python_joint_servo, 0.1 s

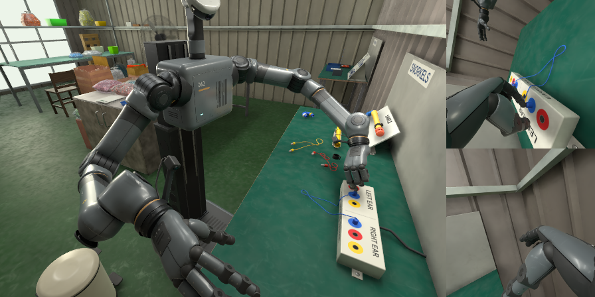R joints -14 45 31 103 -102 35 -155, 553 -456 244, 69 50 -52, 70 -64 32, 96, tips 17 -13 122, 29 106 123, 6 107 125, -18 107 121. L joints 65 54 -83 68 -38 35 66, 680 116 79, 51 -10 -85, 10 99 -5, 11, tips 16 -26 124, 25 -63 124, 6 -44 74, -13 -41 66. Torso joints 631. Base. Camera 651 -610 559, -53 67 -51, 79 62 0
right.servo_j([-0.246, 0.788, 0.539, 1.796, -1.775, 0.609, -2.697])
right.gripper.move(0.096)
right.move_thumb(0.017, -0.013, 0.122)
right.move_index(0.029, 0.106, 0.123)
right.move_middle(0.006, 0.107, 0.125)
right.move_ring(-0.018, 0.107, 0.121)
left.servo_j([1.140, 0.947, -1.448, 1.184, -0.659, 0.617, 1.144])
left.gripper.move(0.011)
left.move_thumb(0.016, -0.026, 0.124)
left.move_index(0.025, -0.063, 0.124)
left.move_middle(0.006, -0.044, 0.074)
left.move_ring(-0.013, -0.041, 0.066)
torso.move(0.631)
base.move(0.000, 0.000, 0.000)

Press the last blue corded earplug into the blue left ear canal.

right.servo_j([-0.234, 0.795, 0.530, 1.786, -1.783, 0.610, -2.688])
left.servo_j([1.133, 0.919, -1.463, 1.145, -0.664, 0.619, 1.133])
left.gripper.move(0.015)
left.move_index(0.026, -0.074, 0.127)
left.move_middle(0.006, -0.044, 0.075)
torso.move(0.630)
